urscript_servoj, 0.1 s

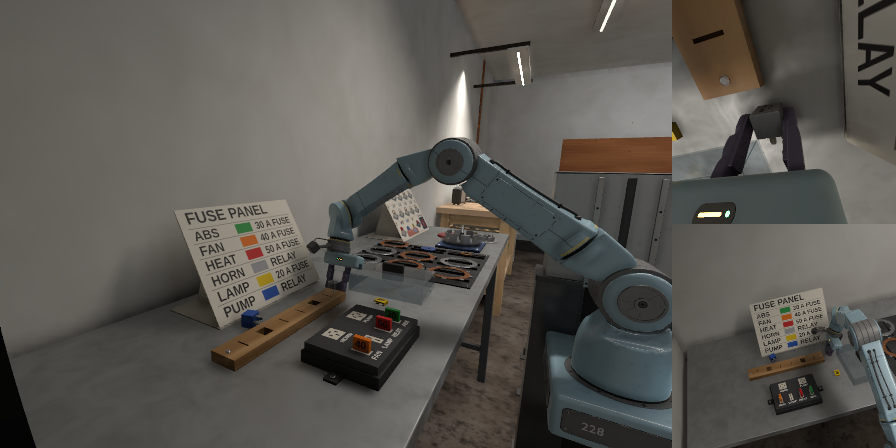R joints 88 49 -7 76 11 70 54, 105 -622 17, 34 -1 -94, -4 -100 0, 35. Torso joints 457. Base. Camera 842 -182 323, -85 -49 -16, -50 86 2
servoj([1.5336, 0.8526, -0.1293, 1.3190, 0.1848, 1.2252, 0.9371])
rq_move(132)
set_torso([0.457])
set_base([0.000, 0.000, 0.0000])

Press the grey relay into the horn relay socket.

servoj([1.5331, 0.8536, -0.1299, 1.3153, 0.1835, 1.2285, 0.9384])
rq_move(105)
